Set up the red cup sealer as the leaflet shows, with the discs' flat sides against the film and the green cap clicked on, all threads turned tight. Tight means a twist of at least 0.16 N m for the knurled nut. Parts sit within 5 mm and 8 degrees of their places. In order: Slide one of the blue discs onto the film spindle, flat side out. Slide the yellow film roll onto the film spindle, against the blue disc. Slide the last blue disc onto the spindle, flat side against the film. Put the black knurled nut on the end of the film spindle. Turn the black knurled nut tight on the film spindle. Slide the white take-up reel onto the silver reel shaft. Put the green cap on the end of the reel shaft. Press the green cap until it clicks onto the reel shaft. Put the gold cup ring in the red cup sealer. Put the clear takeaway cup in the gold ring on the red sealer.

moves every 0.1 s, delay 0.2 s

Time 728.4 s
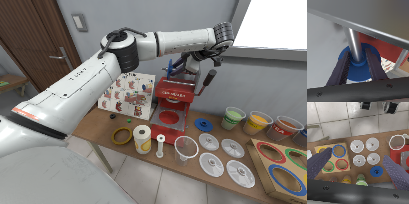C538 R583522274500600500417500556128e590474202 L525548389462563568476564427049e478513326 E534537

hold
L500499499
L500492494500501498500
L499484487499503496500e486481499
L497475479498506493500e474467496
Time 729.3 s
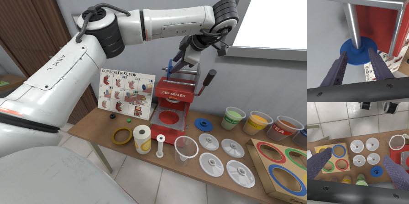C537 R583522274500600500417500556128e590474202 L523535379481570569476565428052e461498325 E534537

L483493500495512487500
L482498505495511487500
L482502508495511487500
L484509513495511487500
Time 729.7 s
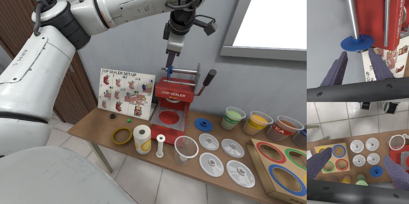C538 R583522274500600500417500556128e590474202 L517531378505575566476565428052e438501327 E534537

L489516518496511488500
L499527524497509490500
L509534527498506493500
L518528519499503497500
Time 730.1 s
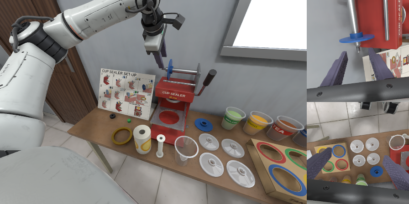C538 R583522274500600500417500556128e590474202 L511537384530576558476564427052e422513328 E534537

L525516506
L527506497500500499500
L527502493
L531500490500500500500
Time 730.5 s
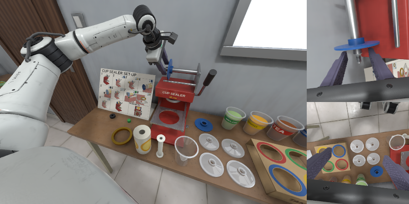C538 R583522274500600500417500556128e590474202 L521547390536575555476564427052e427516331 E534537

L537500487
L540500486
L538500487
L530499491
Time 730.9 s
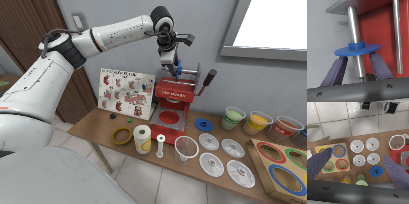C538 R583522274500600500417500556128e590473202 L537547385536576555476564427052e441513333 E534537

L521500493
L514500495
L510500497
L505500499
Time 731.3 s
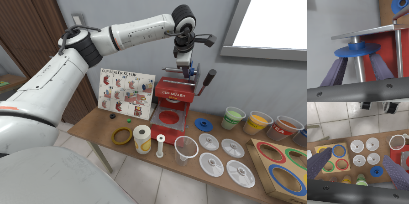C538 R583522274500600500417500556128e590473202 L547547381536576555476564427052e450512332 E534537

hold
hold
hold
L495493495
L489487491
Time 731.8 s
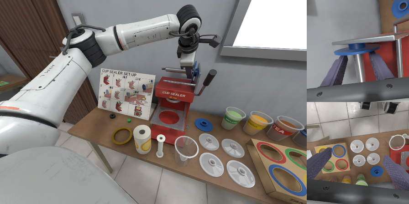C538 R583522274500600500417500556128e590473202 L548547381536576555476564427052e452512332 E534537

L481485488498500499500
L476487484496500498500
L468493478493499497500
L461498473491499496540
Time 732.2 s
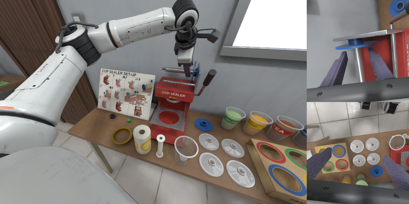C538 R583522274500600500417500556128e590474202 L542542377537576554477563426052e444510332 E534537

L458503472490499496540
L458508472490499496540e454510492
L461515473489500495540
L463521474489500495540
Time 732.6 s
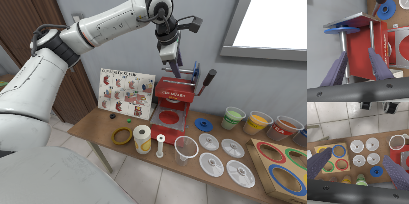C538 R583522274500600500417500556128e590474201 L523543363542580543482554417071e424514329 E534537

L464528475489500496526
L466531476489501496500
L468532477489501495500
L469533477489500495500
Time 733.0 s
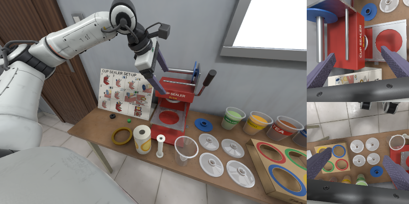C538 R583522274500600500417500556128e590474201 L507554352549582530486541410118e404525323 E534537

L469533477488500495500
L469533478489501495500
L470534478489501495500
L470534478489500496500
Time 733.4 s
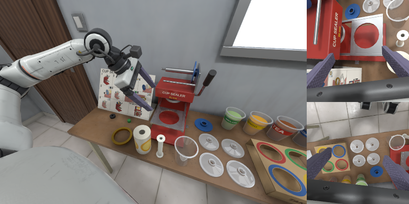C538 R583522274500600500417500556128e590474201 L493569342556581516488527404118e387535308 E534537

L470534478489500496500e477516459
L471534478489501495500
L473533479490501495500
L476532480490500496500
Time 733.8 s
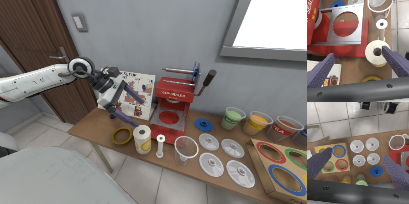C538 R583522274500600500417500556128e590474202 L480584332562578502489512401118e376542290 E534537

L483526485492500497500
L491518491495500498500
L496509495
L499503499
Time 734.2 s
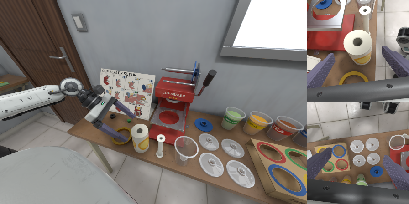C538 R583522274500600500417500556128e590474202 L472594326567574494489501401118e372543279 E534537

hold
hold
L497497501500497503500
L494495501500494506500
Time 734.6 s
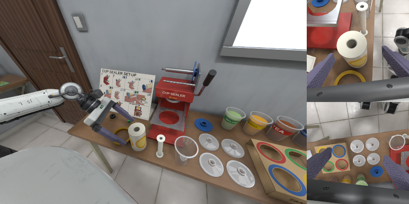C538 R583522274500600500417500556128e590474201 L472596325567574493489500401118e372543278 E534537

L493494501500490508500
L493495503500488510500e499499499
L495497503500490509500
L498500502500493506500
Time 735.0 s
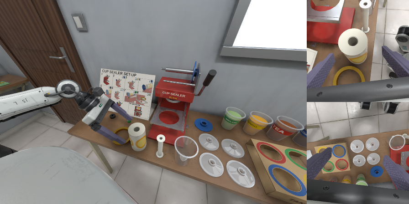C538 R583522274500600500417500556128e590473202 L469594326559580500501500400118e372542277 E534537

hold
L500500500500499501500
hold
L500500500
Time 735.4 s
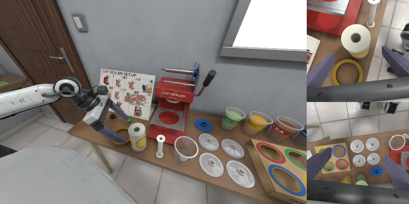C538 R583522274500600500417500556128e590474201 L468594326552585506510500401118e372542279 E534537

L501501500
L504507500
L508513501
L511517501
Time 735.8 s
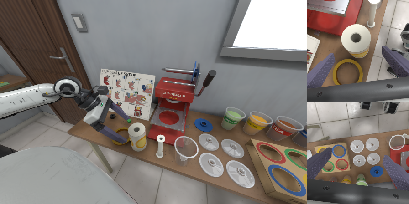C538 R583522274500600500417500556128e590474201 L469595326552585506510500401118e372541280 E534537

L512520501
L513521501500500499500
L513522502
L513522502
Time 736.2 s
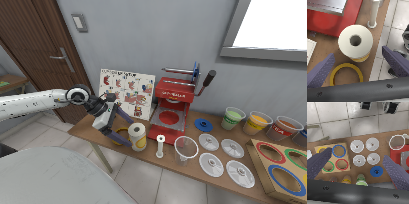C538 R583522274500600500417500556128e590474201 L475604327553585505510500400118e374540286 E534537

L513520502500500500485
L511517501
L508513500
L504506500
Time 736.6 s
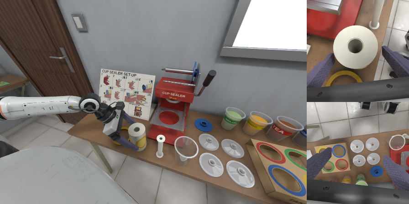C538 R583522274500600500417500556128e590474201 L481614327553585505510500400118e378539294 E534537

hold
hold
hold
hold
L500500500500500500467
